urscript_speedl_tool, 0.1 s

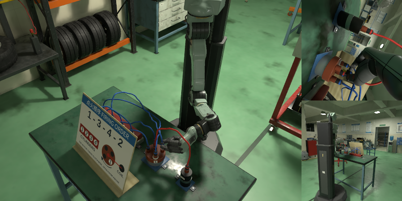R 57 989 844, -94 26 23, -24 -1 -97, 3, tips 21 39 149, 22 70 151, 8 54 75, -14 52 67. Base. Camera 1920, -1 64 77, 100 1 0

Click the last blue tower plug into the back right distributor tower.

speedl(in_tool([0.000, 0.000, 0.000, 0.00, 0.00, 0.00]), a=5)
rq_move(255)
set_thumb([0.000, 0.000, 0.000])
set_index([0.000, 0.000, 0.000])
set_middle([0.000, 0.000, 0.000])
set_ring([0.000, 0.000, 0.000])
set_base([0.000, 0.000, 0.00])
